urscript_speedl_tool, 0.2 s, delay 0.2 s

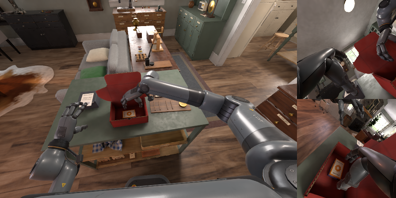R -95 534 393, -2 100 2, -100 -2 -4, 76, tips 17 0 124, 28 92 125, 6 93 124, -17 91 121. L -314 458 276, 6 56 82, -4 83 -56, 96, tips 17 13 122, 29 -106 123, 6 -107 125, -18 -107 121. Base. Head -4 50. Camera 650, 0 77 64, 100 0 0

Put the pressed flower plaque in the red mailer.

speedl(in_tool([-0.020, -0.171, -0.007, 0.00, -0.02, 0.70]), a=5) # right
rq_move(65) # right
set_thumb([0.000, 0.000, 0.000]) # right
set_index([-0.001, 0.007, 0.000]) # right
set_middle([0.000, 0.000, 0.000]) # right
set_ring([0.000, 0.000, 0.000]) # right
speedl(in_tool([0.000, 0.000, 0.000, 0.00, 0.00, 0.00]), a=5) # left
rq_move(0) # left
set_thumb([0.000, 0.000, 0.000]) # left
set_index([0.000, 0.000, 0.000]) # left
set_middle([0.000, 0.000, 0.000]) # left
set_ring([0.000, 0.000, 0.000]) # left
set_base([0.000, 0.000, 0.00])
set_head([0.00, 0.00])
